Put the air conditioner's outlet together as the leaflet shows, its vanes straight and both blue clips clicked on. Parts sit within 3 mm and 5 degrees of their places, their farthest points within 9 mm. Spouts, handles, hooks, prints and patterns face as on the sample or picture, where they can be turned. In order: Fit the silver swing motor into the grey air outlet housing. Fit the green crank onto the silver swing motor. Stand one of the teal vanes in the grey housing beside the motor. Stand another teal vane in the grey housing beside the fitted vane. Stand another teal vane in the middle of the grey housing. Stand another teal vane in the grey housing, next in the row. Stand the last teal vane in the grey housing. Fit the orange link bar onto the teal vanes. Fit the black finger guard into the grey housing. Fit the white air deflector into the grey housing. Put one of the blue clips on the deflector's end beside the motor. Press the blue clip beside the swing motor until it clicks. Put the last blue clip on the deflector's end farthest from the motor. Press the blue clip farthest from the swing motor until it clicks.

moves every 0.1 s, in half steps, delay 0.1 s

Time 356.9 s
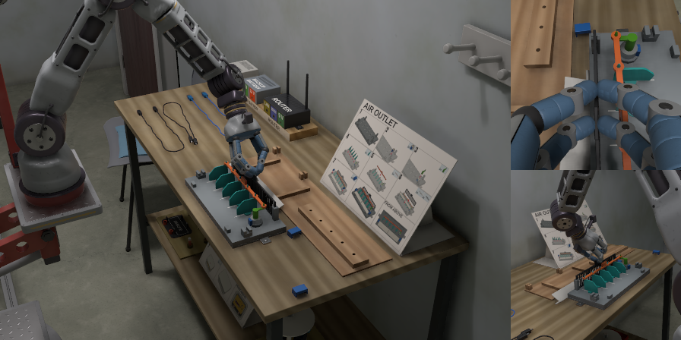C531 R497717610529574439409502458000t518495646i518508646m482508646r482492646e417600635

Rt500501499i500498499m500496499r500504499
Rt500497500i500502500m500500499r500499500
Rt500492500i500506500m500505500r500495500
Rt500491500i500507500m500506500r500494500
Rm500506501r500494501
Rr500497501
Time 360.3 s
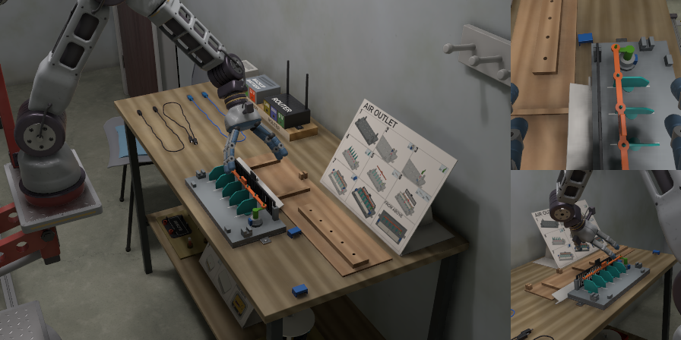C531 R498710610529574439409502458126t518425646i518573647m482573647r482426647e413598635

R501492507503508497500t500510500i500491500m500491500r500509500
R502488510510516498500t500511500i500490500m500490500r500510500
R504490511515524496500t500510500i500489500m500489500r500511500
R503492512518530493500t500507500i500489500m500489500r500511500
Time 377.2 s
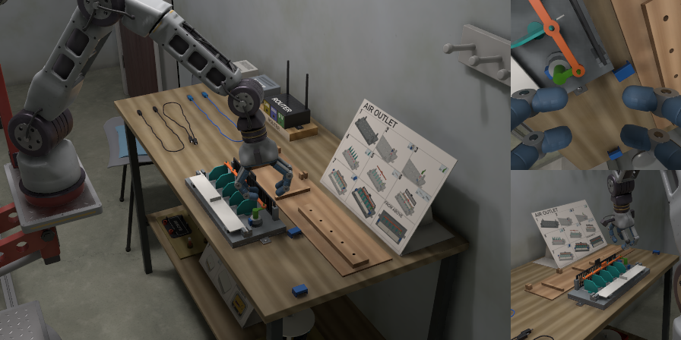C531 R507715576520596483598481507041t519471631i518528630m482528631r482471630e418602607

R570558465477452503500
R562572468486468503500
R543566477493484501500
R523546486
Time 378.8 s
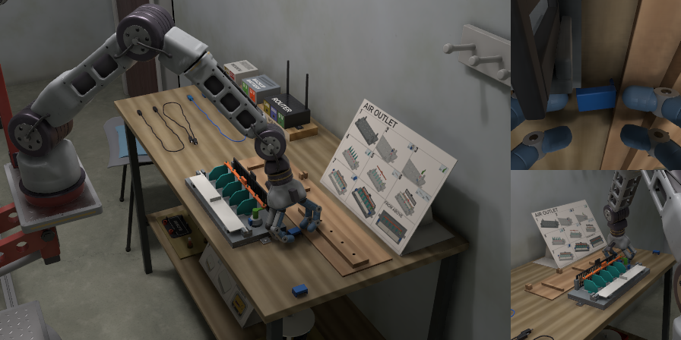C531 R523740569527593477585487550041t519471631i518528630m482528631r482471630e437620602

Rt500504500i500497500m500496500r500503500
Rt500507500i500493500m500493500r500507500
Rt500510500i500490500m500490500r500510500
Rt500508500i500495500m500495500r500505500
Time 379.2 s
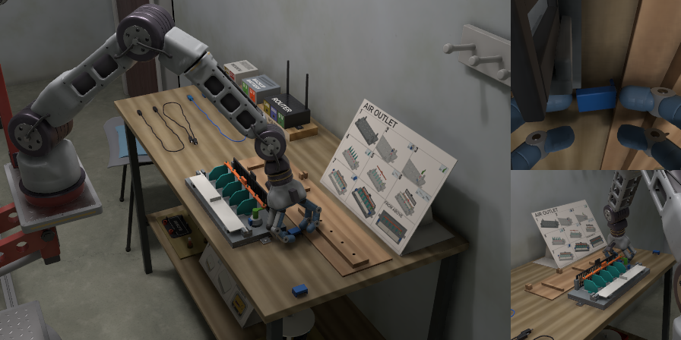C531 R523740569527593477585487550032t519476631i518525631m482524631r482475630e437620602

Rt500501500i500495500m500495500r500505500
Rt500498498i500494497m500496498r500504498
Rt500504495i500484492m500487493r500513493
Rt500512492i500477486m500480487r500520488
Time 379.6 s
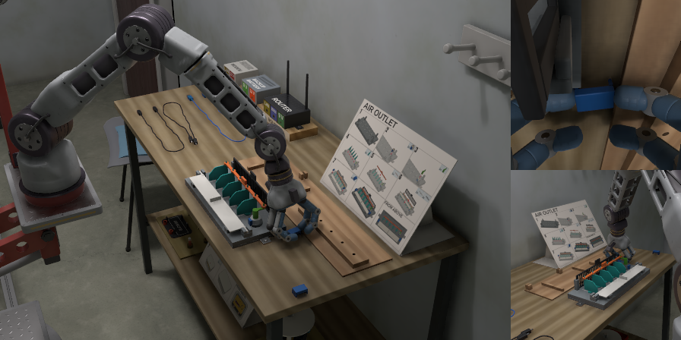C531 R523740569527593477585487550027t519477631i518520630m482518630r482482629e437620602

Rt500515491i500478487m500481487r500519488
Rt500518491i500478489m500486493r500514494
R500498500t499516493i500480491m500491498r500509498
R500496500t499514494i500482493m500493499r500506499
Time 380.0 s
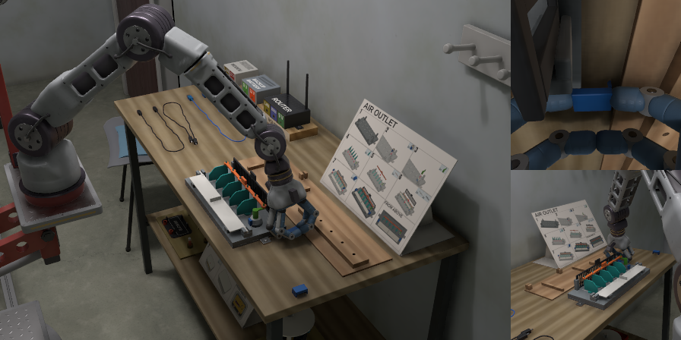C531 R523740569527593477585487550024t519478630i518518629m482506624r482493624e437620602

R502490501t499511495i500485494m500496499r500504499
R500480500t500508496i500488496m500499500r500500501
R500474500t500506497i500491497m500502502r500498502
R500476500t501505497i500493497m500504502r500496502
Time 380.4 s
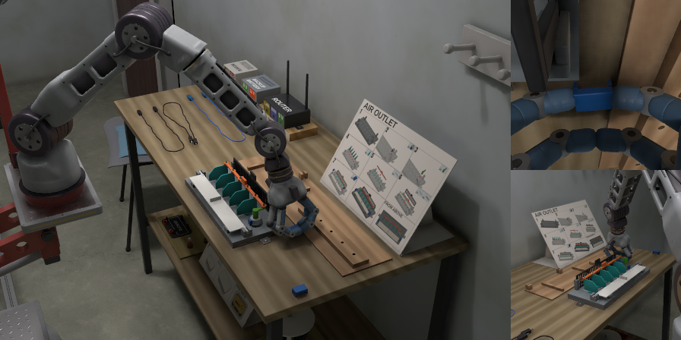C531 R523737569528593477585487550024t518479631i518519631m482506626r482493626e436619602

R500484500t501504498i500494498m500505502r500495502
Rt500503498i500495498m500505502r500495502
Ri500495499m500505502r500495502
Rt500502499i500496499
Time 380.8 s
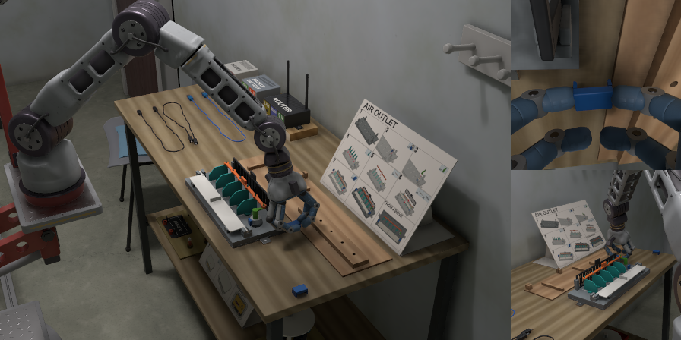C531 R523734569527593477585487550026t518478631i518519631m482511628r482488629e435617603

Rm500503501r500497501
R498498499
R490488498
R474476495499504502500t500502499i500496498
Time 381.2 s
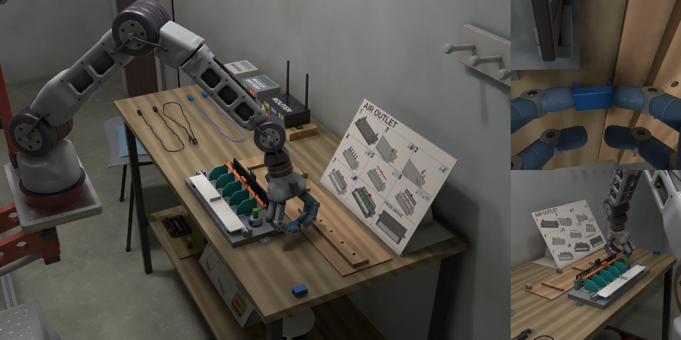C531 R523734569527593477585487550026t519477631i518520632m482514630r482485630e435617603

R441464490498508504500t500503499i500495498m500499500r500501500
R409460483498512506500t500504498i500494497m500498499r500502499
R388468478498514506500t500506498i500493497m500497499r500503499
R387484479497514507500
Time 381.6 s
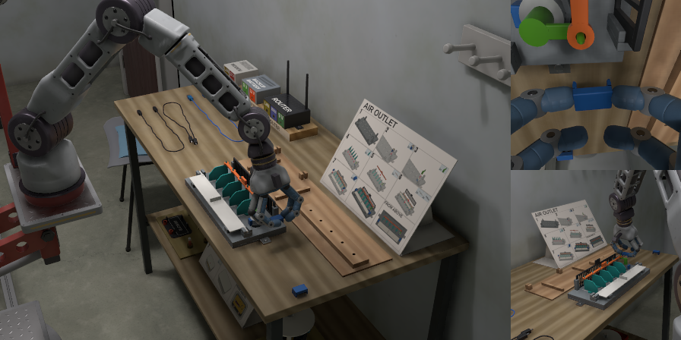C531 R510727566524594475589490545026t519477631i518519631m482513629r482486630e427610603

R413502484498512506500t500505498r500502499
R448512490498508504500t500504499
R476512496t500503499i500494498r500499500
Ri500495498m500501501
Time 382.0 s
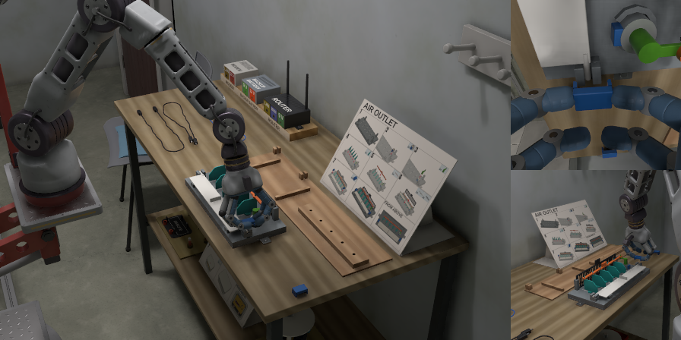C531 R494728563519594472592493539025t519478631i518519631m482512629r482488629e418603603

R500500500t500503499m500502501r500498501
Rt500502499i500496499r500498501
Rm500502501r500498501
Rr500498501
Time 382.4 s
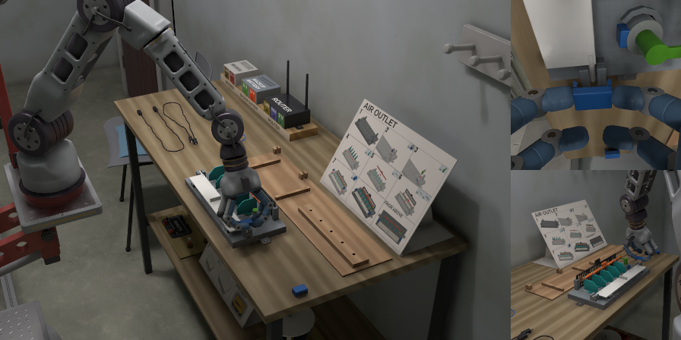C531 R494728563519594472592493539026t519477632i518519631m482513630r482486629e418603603

Rm500502501
R500502500m500501500
R501504503499500502500i500496498
R500506504497498503500t500503499i500495498m500499499r500501500
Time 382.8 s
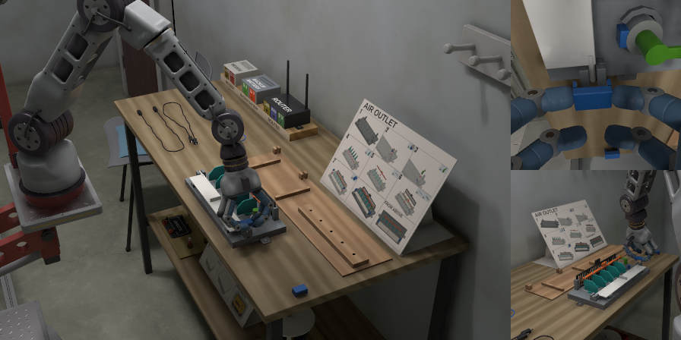C531 R494728563519594472592493539026t519477631i518519632m482515630r482484630e418603603

R501508507495498502500t500504498i500494497m500498499r500502499
R500510504496498500500t500505498m500497499r500503499
R501512503
R500512500r500502499
